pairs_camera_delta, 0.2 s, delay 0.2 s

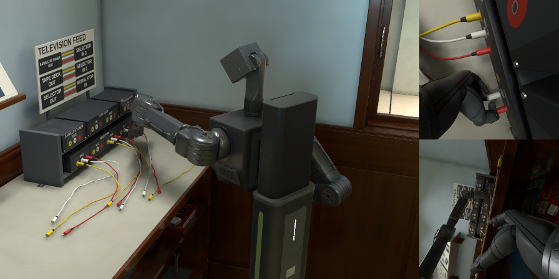R 93 118 2207, -63 -28 -72, -73 -9 68, 81, tips 13 -11 103, 18 89 104, 4 90 105, -10 90 102, -23 87 86. L -345 -35 2427, -27 16 95, 13 -97 20, 11, tips 14 -23 91, 14 -56 92, 5 -36 62, -9 -34 55, -18 -33 50. Base. Camera 892, 3 -93 -36

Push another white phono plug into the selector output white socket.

R: position x=+0 y=+0 z=+0 thumb thumb_x=+0 thumb_y=+0 thumb_z=+0 index index_x=+0 index_y=+0 index_z=+0 middle middle_x=-1 middle_y=+0 middle_z=+0 ring ring_x=+0 ring_y=+0 ring_z=+0 little little_x=+0 little_y=+1 little_z=+0 | L: position x=+10 y=+3 z=-5 rotation rx=+1.5 ry=-1.8 rz=+4.2 grip=+1 thumb thumb_x=+0 thumb_y=+0 thumb_z=+0 index index_x=+0 index_y=+0 index_z=+0 middle middle_x=+0 middle_y=+0 middle_z=+0 ring ring_x=+0 ring_y=+0 ring_z=+1 little little_x=+0 little_y=+0 little_z=-1 | base forward=+0 left=+0 turn_left=+0.0
